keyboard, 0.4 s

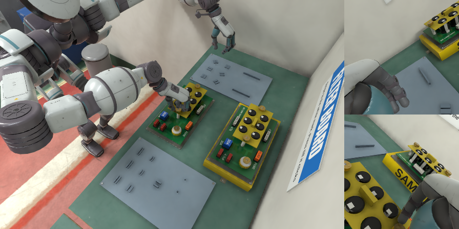R 42 824 629, 3 100 -1, 98 -3 -20, 16, tips 21 33 154, 25 82 155, 9 56 87. L 267 746 974, 1 100 -1, -84 1 54, 29, tips 22 -33 153, 34 -82 155, 9 -83 154. Base. Camera 1721, 1 81 58, 100 -2 0

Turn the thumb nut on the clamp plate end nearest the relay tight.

R> x15 thumb -12 11 -1 index 13 -11 -1
